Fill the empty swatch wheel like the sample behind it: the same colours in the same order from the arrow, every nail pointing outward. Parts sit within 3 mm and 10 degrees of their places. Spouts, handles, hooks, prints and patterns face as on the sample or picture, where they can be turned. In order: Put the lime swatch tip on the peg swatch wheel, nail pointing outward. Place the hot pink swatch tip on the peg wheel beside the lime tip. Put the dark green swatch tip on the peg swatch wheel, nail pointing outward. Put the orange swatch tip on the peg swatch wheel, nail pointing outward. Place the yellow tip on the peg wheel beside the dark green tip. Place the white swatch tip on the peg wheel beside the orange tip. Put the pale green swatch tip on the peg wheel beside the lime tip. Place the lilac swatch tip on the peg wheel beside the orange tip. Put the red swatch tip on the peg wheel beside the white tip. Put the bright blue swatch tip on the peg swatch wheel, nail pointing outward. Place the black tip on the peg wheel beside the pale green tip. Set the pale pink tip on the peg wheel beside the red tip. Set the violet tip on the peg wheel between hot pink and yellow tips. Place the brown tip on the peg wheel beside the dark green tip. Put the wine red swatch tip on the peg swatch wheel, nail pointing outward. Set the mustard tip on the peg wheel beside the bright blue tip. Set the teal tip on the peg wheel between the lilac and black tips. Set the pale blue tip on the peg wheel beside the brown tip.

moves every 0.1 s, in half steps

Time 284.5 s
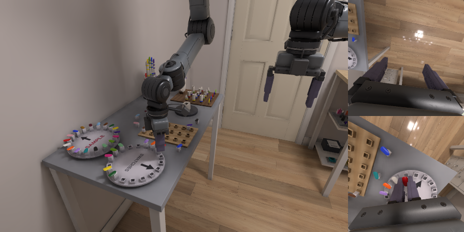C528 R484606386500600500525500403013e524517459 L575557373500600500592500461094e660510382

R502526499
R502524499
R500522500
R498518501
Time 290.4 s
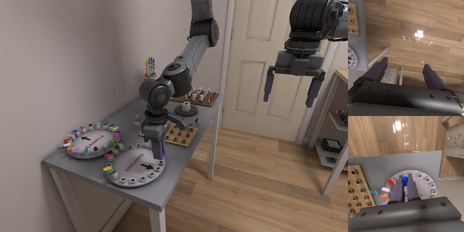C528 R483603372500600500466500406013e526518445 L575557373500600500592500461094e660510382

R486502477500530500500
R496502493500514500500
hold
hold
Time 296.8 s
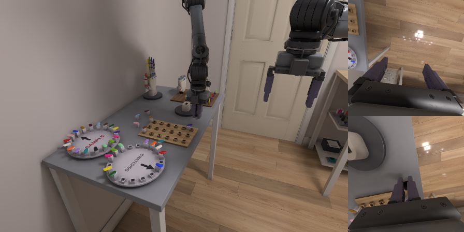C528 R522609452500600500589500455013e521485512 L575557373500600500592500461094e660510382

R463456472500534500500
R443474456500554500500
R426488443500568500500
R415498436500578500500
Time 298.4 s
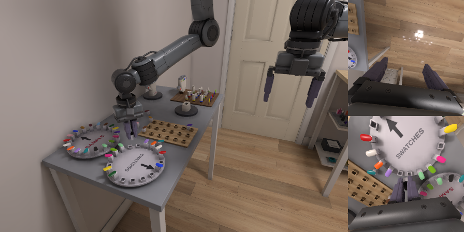C528 R455604402500600500412500453013e525518450 L575557373500600500592500461094e660510382

R487500492500514500500
R497500497
hold
hold
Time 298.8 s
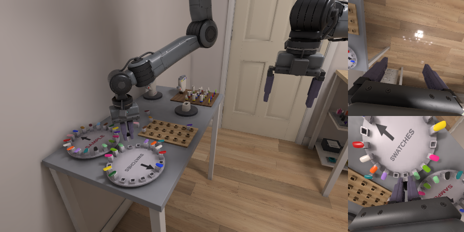C528 R453604401500600500409500459013e523518448 L575557373500600500592500461094e660510382

R500512500
R500524500
R502526499
R500526500
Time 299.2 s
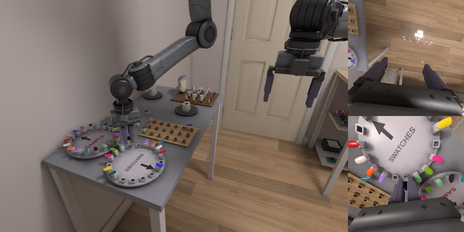C528 R453608400500600500409500459013e523518446 L575557373500600500592500461094e660510382

R500524500
R500518500
R500514500
R500514500
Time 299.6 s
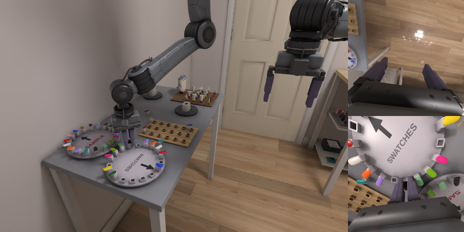C528 R453612401500600500409500459013e521518445 L575557373500600500592500461094e660510382

R500510500
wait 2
R500504500500500500510
R500500500500500500506
hold
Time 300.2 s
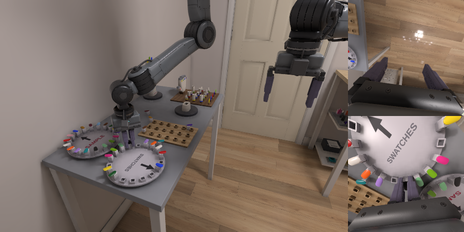C528 R453612401500600500409500459020e521518445 L575557373500600500592500461094e660510382

hold
hold
hold
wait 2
R500478500
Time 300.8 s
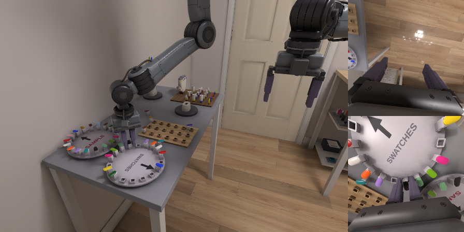C528 R453612401500600500409500459019e521518445 L575557373500600500592500461094e660510382

R501460502500500500507
R499464509500494500500
R499478523500486500500
R498490556500468500500
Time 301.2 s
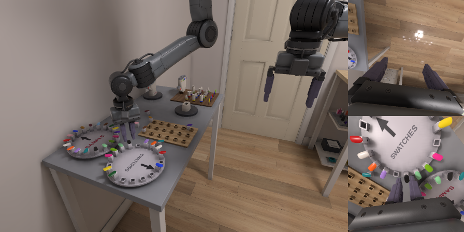C528 R453605403500600500411500454026e524518448 L575557373500600500592500461094e660510382

R498498587500450500500
R498504613500436500500
R498506625500428500500e519490551
R498508625500430500500
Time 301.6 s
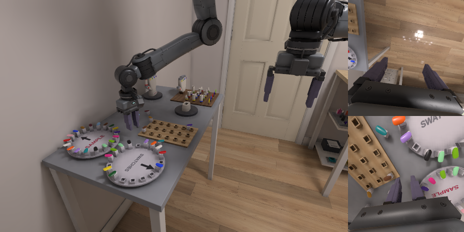C528 R453606426500600500442500419026e529516458 L575557373500600500592500461094e660510382

R496506613500436500500
R499506578500452500500
R499504549500470500500
R501502521
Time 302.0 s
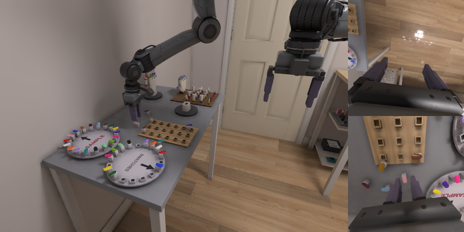C528 R452607445500600500476500403026e529514466 L575557373500600500592500461094e660510382

R499500504500498500500
hold
R500500500
R500504500
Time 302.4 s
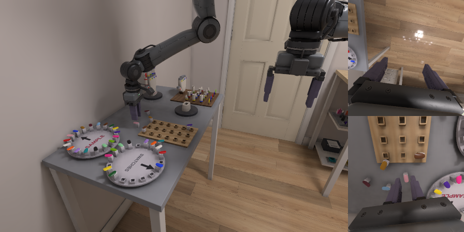C528 R452607446500600500477500403026e529514466 L575557373500600500592500461094e660510382

R500520500500502500500
R498536501500504500500
R498538501
R497534499500502500474
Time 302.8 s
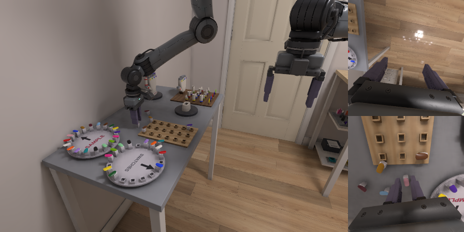C528 R452613446500600500475500403026e526515467 L575557373500600500592500461094e660510382

R499524498
R502512499
R500504500
hold
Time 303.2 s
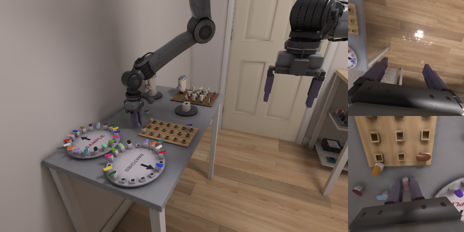C528 R452617446500600500475500403015e525515467 L575557373500600500592500461094e660510382

hold
R500500500
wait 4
R500478500
R500456500500498500500
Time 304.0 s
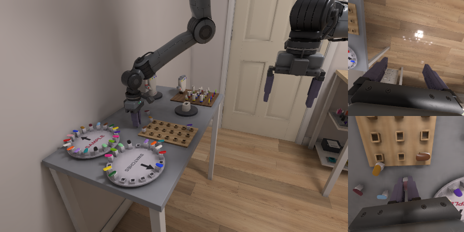C528 R452615446500600500475500403013e525515467 L575557373500600500592500461094e660510382

R503446497500494500500
R505444490500486500500
R511456475500466500500
R518474460502444499500
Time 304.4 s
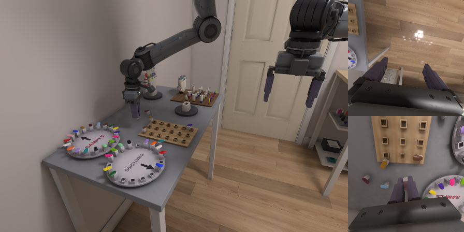C528 R453603443499600500489500401013e531514467 L575557373500600500592500461094e660510382

R525488449500428500500e480492541
R528496444499420498500e467490545
R528500440499418498500e458492539
R530502437500416500500
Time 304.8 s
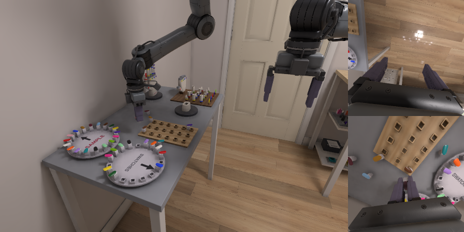C528 R459602431500600500547500411013e524512476 L575557373500600500592500461094e660510382

R530502439500416500500
R529502442499416498500
R530502437499416498500
R530502437499418498500
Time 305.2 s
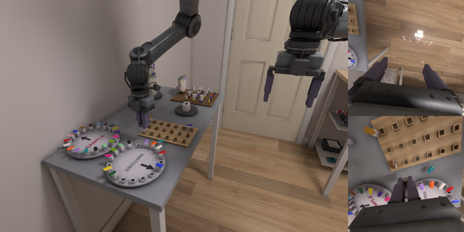C528 R466602417500600500591501459013e510510481 L575557373500600500592500461094e660510382

R528502440499418498500
R528502440500416500500
R528502440498416501500
R528502440499418498500
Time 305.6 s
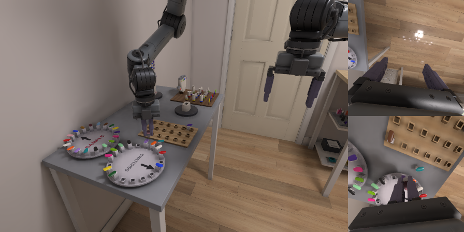C528 R472603403499600500597501523013e494510478 L575557373500600500592500461094e660510382

R528502440499418498500
R530500439500416500500
R531502441500416500500
R528502440499418498500
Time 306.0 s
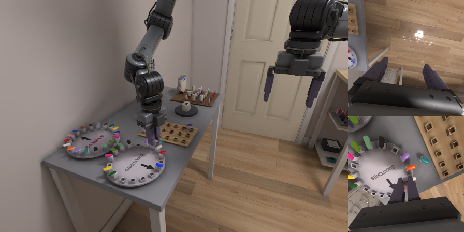C528 R479603390500600500563500578013e481510466 L575557373500600500592500461094e660510382

R527502442499422498500
R525502449500430500500
R517502463500450500500
R509500478500470500500
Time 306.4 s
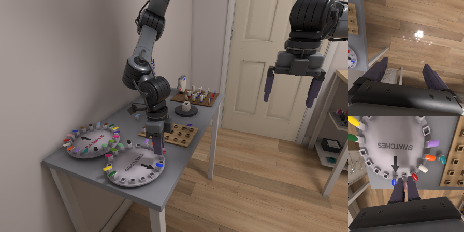C528 R484604379500600500516500599013e475510453 L575557373500600500592500461094e660510382

R505500490500484500500
hold
hold
hold
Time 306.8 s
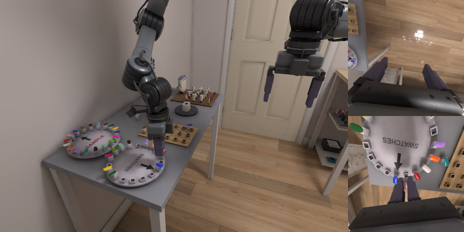C528 R484604378500600500509500600013e474510452 L575557373500600500592500461094e660510382

R502512499
R502524499
R502526499
R500524500
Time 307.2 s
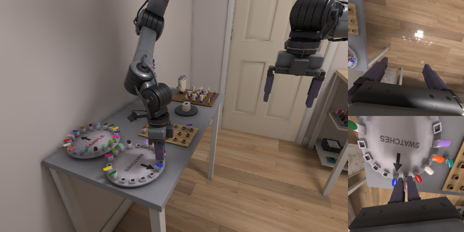C528 R485608378500600500509500600013e474510450 L575557373500600500592500461094e660510382

R501522502
R500520500
R500516500
R498512501
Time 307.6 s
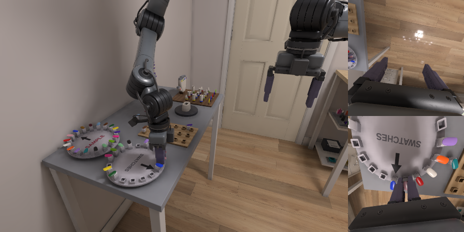C528 R485612378500600500509500600013e475510449 L575557373500600500592500461094e660510382

R498508501
R498506501
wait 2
R498504501500502500510
R498500501500502500506
hold
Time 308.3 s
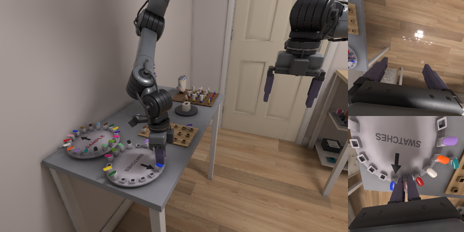C528 R485612378500600500510500599013e475510449 L575557373500600500592500461094e660510382

hold
hold
hold
hold
hold
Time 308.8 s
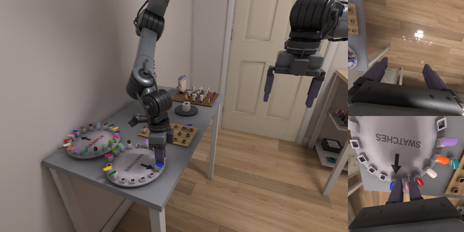C528 R485612378500600500510500599019e475510449 L575557373500600500592500461094e660510382

R500478500
R501460502500498500507e504500518
R503464509
R512478523500496500500
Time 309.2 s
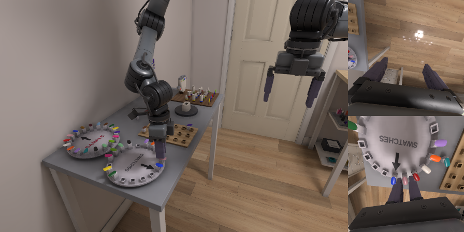C528 R485606379500600500509500600019e475510452 L575557373500600500592500461094e660510382

R524490553500492500500
R537498585500488500500
R550504610500484500500
R556504623500482500500
